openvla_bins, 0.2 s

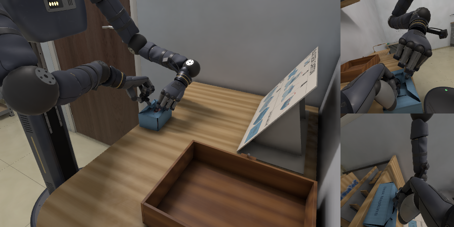R -81 -42 866, 58 77 28, 47 -59 66, 0, tips 21 44 80, 18 45 124, 7 44 74, -10 40 66, -22 39 60. L -49 -12 870, -50 82 26, 23 -17 96, 0, tips 21 -44 80, 18 -44 123, 6 -43 74, -10 -40 66, -22 -39 60. Base. Camera 478, 0 -86 -51

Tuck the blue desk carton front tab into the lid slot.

128 128 128 128 128 128 0 128 128 128 128 128 128 128 128 128 128 128 128 128 128 128 128 128 128 128 128 128 0 128 128 128 128 129 127 128 128 128 128 128 128 128 128 128 128 128 128
